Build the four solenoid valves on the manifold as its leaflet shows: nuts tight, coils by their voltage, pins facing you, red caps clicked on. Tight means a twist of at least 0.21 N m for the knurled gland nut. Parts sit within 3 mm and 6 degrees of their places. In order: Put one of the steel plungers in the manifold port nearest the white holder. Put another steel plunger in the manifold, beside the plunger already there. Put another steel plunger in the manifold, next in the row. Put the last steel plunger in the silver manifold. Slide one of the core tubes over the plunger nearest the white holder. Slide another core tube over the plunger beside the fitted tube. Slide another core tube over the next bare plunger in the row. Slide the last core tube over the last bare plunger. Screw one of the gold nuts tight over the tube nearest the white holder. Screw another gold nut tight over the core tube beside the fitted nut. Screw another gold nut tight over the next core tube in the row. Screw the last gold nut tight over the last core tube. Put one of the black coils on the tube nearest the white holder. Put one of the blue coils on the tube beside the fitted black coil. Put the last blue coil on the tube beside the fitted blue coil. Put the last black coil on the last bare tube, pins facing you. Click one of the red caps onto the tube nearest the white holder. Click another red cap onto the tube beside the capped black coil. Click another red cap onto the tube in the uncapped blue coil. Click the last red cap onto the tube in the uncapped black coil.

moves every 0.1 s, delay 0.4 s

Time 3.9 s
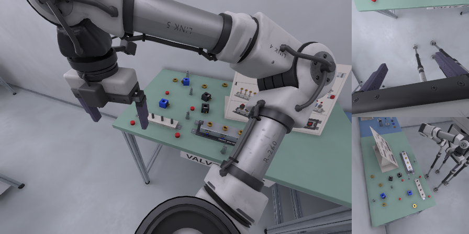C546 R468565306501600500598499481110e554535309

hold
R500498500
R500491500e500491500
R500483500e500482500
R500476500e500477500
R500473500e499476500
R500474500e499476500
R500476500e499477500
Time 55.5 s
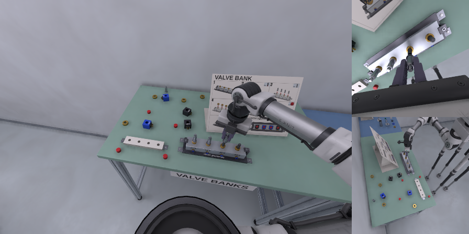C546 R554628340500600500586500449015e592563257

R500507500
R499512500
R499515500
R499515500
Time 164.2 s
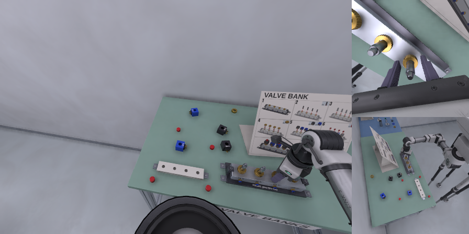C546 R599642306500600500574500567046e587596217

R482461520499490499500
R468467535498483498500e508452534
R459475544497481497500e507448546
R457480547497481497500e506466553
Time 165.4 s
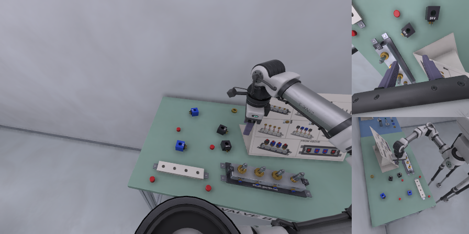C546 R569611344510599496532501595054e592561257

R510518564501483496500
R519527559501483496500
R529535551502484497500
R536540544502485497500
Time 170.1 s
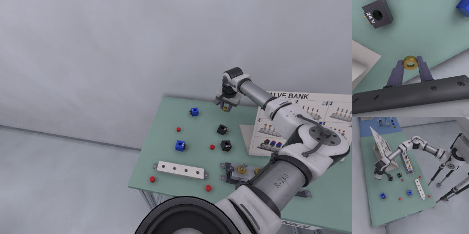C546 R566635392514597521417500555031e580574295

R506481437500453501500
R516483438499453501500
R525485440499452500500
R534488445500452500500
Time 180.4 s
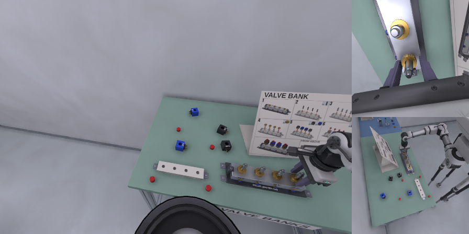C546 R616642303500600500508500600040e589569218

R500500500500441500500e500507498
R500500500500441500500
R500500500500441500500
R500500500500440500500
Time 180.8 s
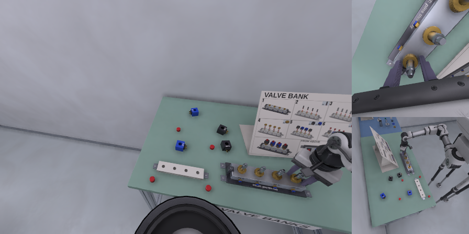C546 R616642303500600500429500570040e589571218

R500500500500440500500
R500500500500441500500
R500500500500441500500
R500500500500441501500
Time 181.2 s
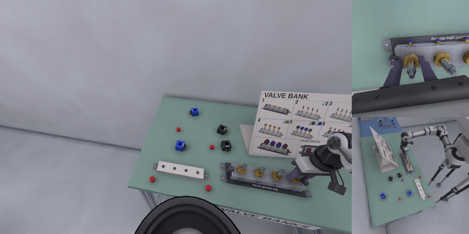C546 R616642303500600500400500491040e589573218

R500500500500440501500
R500500500500440500500
R500501500500441500500e500506499
R500500500500445500480
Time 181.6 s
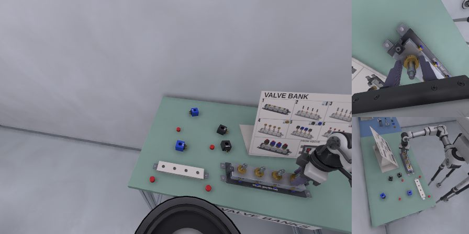C546 R616642303501600500443500418040e589573217

R500500500500465500500
R500500500500487500500
hold
hold
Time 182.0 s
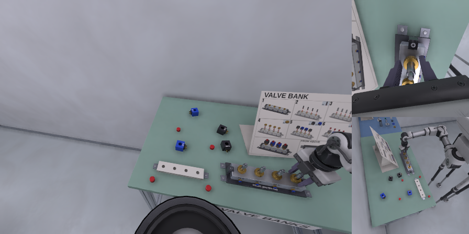C546 R616642303500600500527500404040e589575217

R500500500500500500500
R500500500500504500500
R500500500500524500500
R500500500500546500500
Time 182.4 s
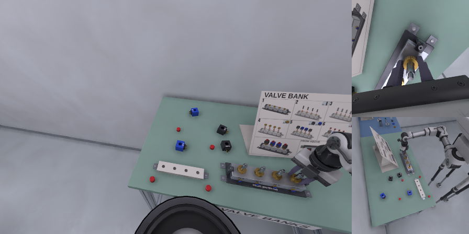C546 R616642303500600500555499416031e589575217

R500500500500557500500
R500500500500559500500
R500500501500560500500
R500500501500560500500
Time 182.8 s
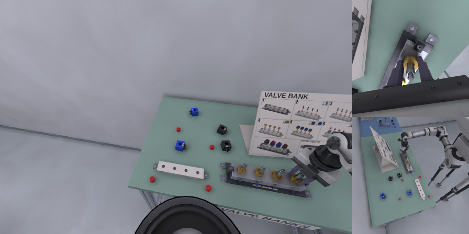C546 R616642303500600500543500410031e589575217

R500500502500559500500e500499500
R501500503500559500500
R501500503500560500500
R501500503500560499500
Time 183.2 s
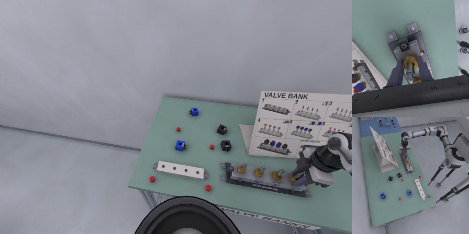C546 R616642303500600500460500408031e589574217

R502500504501559499500
R502500504501559499500e500500500
R503500504501560499500e500500500
R503500502500560499500e500500500
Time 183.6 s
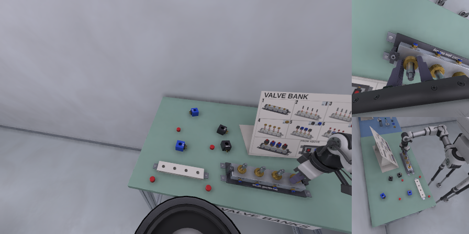C546 R616642302500600499404499472031e589573218

R503500502500560499500
R503500502500560499500
R503500502500560498500
R503500502499559498500
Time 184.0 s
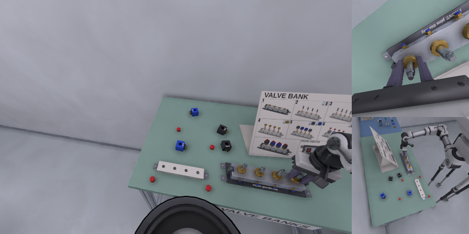C546 R615642303499600499417500555030e589572218

R503500501499559499500
R503500501500560499500
R503500501500560499500
R503500501499560499500
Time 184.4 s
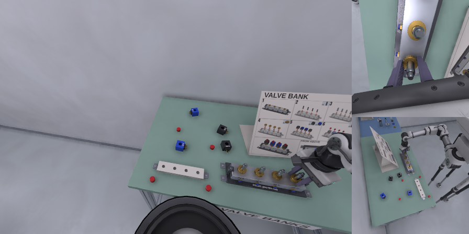C546 R615642303499600500490500599030e589571218

R503500501499560499500e500495502
R503500501500556500500
R503500501500535500500
R503500501500513500500
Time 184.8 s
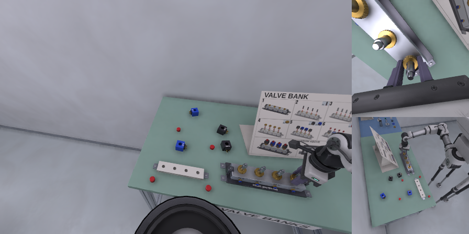C546 R615642303500600500569500572030e588568218

hold
hold
R503500501500500499510
hold
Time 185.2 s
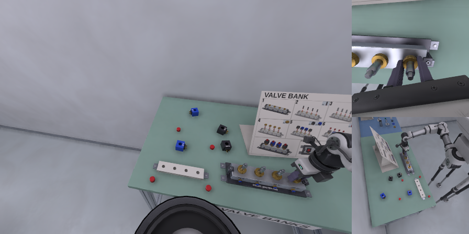C546 R615642303500600500600500507030e589566219

hold
hold
R500500500501495500500
R499499500501476500500
R500499500500455500500
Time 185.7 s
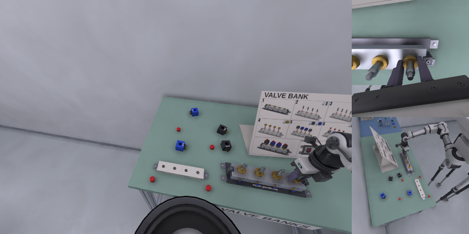C546 R615642303500600499600500505031e589566219

R500499500500444500500
R500500500500442500500
R500500499500441500500e500508497
R500500500500441500500
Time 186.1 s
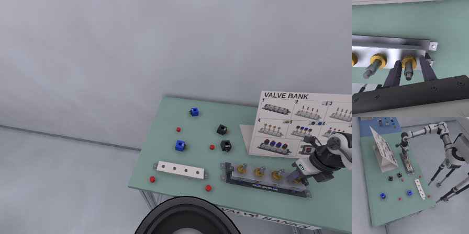C546 R616642303500600500598500519040e588566219

R500500500500442500500
R500500500500442500500
R500500500500442500500
R500500500500442500500
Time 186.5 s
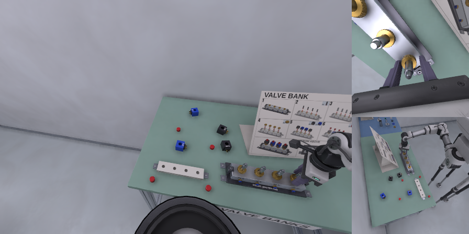C546 R616642303500600500552500586040e589568218

R500500500500442500500
R500500500500441500500
R500500500500441500500
R500500500501442500500e500507498
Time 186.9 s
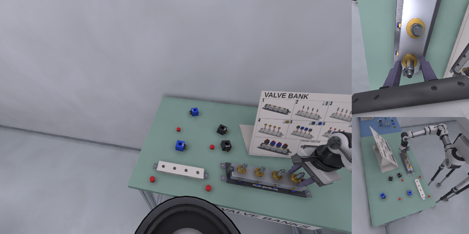C546 R616642303500600500469500595040e589570218

R500500500501442500500
R500500500500442500500
R500500500500442500500
R500500500500442500500
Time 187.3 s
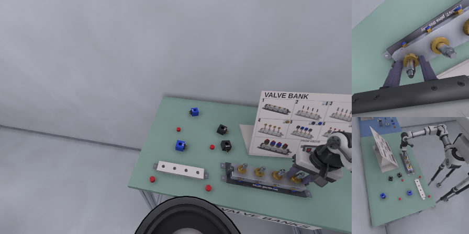C546 R616642303500600499408501539040e589571218

R500500500500441500500
R500500500500441500500
R500501500500442500500e500506499
R500501500500446500480
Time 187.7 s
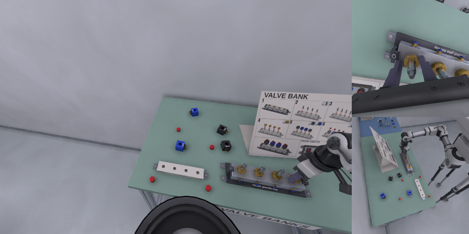C546 R616642303500600500410500456040e589573217

R500500500500465500500
hold
hold
hold
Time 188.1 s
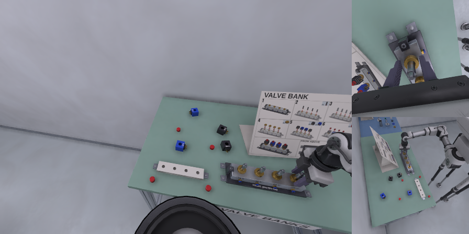C546 R616642303500600500475500403040e589574217

R500500501500500500500
R500500501500504500500
R500500501500524500500
R500500501500545500500
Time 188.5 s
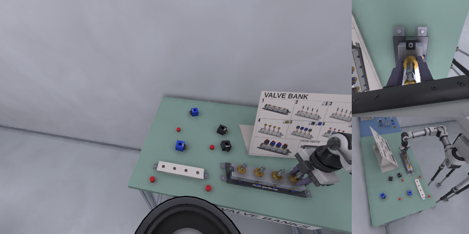C546 R616642303500600500505500400030e589575217

R500500501500557500500
R500500502500559500500
R500500502500559500500
R501500503500559500500
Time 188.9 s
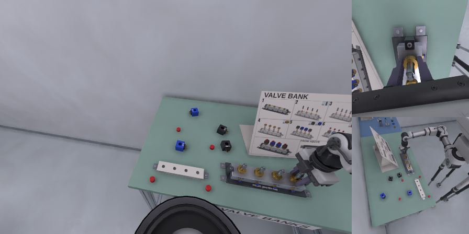C546 R616642303500600500492500400030e589575217

R501500503500560500500e501500503
R501500504500560500500
R502500504501559499500
R503500504501559499500
